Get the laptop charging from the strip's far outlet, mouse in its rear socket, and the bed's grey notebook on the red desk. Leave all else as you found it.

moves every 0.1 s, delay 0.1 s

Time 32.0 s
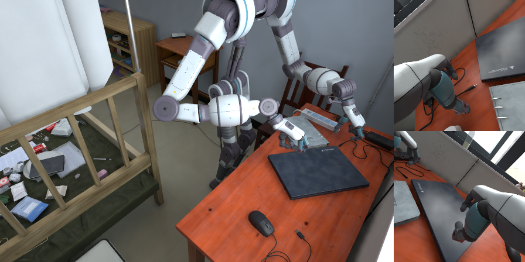C539 R615701454518598487579478442021t524529634i525586635m508554592e468654479 L698711495500600500446500584051t521501653i525413635m508446592e662680628

R494502449495482503500t500503499i500498500m500500501 Lt500492500i500504500
R494503449496481504500t500504499i500500501m500500501 L500500500t500492500i500502500
R494504448498481504500t500502499i500498499m500500499 Lt500493500
R493505447499481504500i500499500m500500499e506451461 Lt500493497
R494505451500483503500m500500501e510463470 Lt501491491
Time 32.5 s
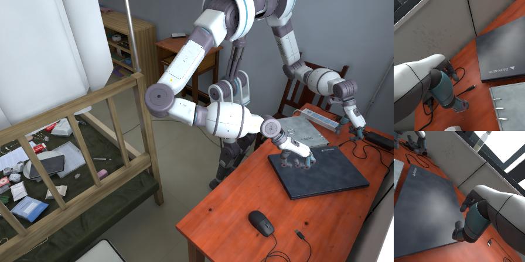C539 R611703427515598486595482473017t524531633i526583635m508555592e467628456 L698711495500600500446500584037t521488653i525416635m508446593e662680628

R495505455500484503500t500502499i500498499m500500498e513471475 Lt502490484
R495505458500485503500t500500501i500501500m500500501 Lt502489484
R495505459501486504500t500501500i500501500 Lt501490489
R496506461502486504500 Lt501490495
R496507457502484504500t500501500 Lt500503503i500502500m500500499
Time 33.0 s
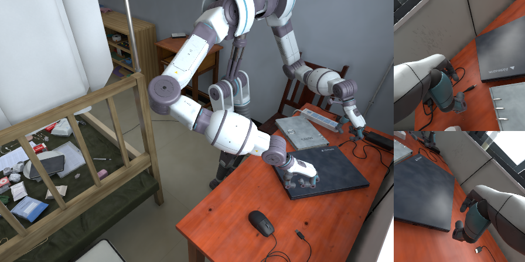C539 R608705405512599490599488499016t524532633i526584635m508554593e475618445 L698711495500600500446500584020t524471634i525416635m508446593e662680628

R495508453502482505500 Lt500503501i500500499m501500500
R495507450503482505500 Lt500497499i500499500m500500501
R496508449503482505500 Lt500496497i500501500m500499500
R496508449502481506500 Lt500496498i500503500m500500497
R496508451502482506500 Li500499500m500500499
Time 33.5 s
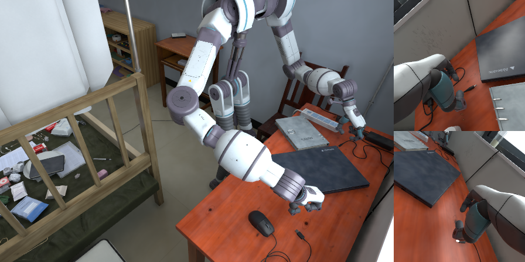C539 R605709379506600498595495531016t524533633i526584635m508554593e497628440 L698711495500600500446500584017t524469633i526418635m509445592e662680628

R497506458502485506500 Lt500498500i500498500m500500501
R497506468501488505500 Lm500500502
R498504482500492504500
R499502493
hold
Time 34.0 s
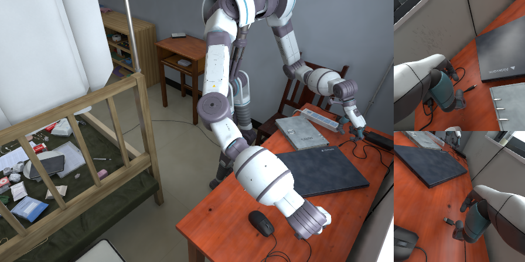C539 R603711365501600501588499548016t524533633i526584635m508554593e520629435 L698711495500600500446500584016t524467633i526416635m509446593e662680628

hold
hold
hold
hold
L501500500
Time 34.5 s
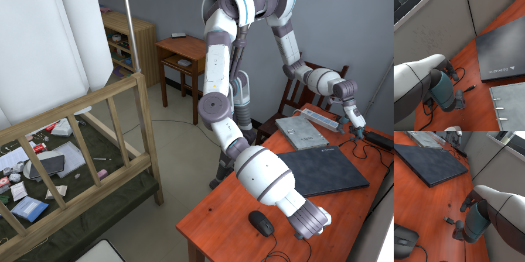C539 R603711365500600500588500548016t524533633i526584635m508554593e520629435 L698711495500600500446500584016t524467633i526416635m509446593e662680628

hold
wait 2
R500505501 L498505498500498500500t500498500i500502500
R499510501t500502499i500498499m500500498 L496510497500497500500t500499500i500501500
R499516502t500501500i500499500m500500499 L493516495500496500500t500497499i500502499m500500498
R498518501t500501500i500499500 L492518494500495500500t500499500i500501500m499500500
